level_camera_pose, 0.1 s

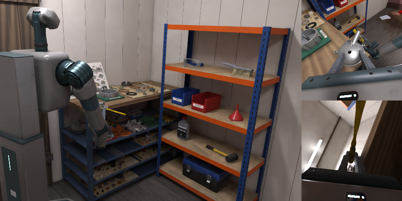R -332 617 1833, 1 -85 52, -40 48 78, 21. L -465 566 1871, 75 64 14, 15 4 -99, 58. Base. Camera 1470, 1 28 96, 100 -4 0
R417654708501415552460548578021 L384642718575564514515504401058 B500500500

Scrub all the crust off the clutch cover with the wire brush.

R411653707501415553460548578000 L384645717574567511515499401058
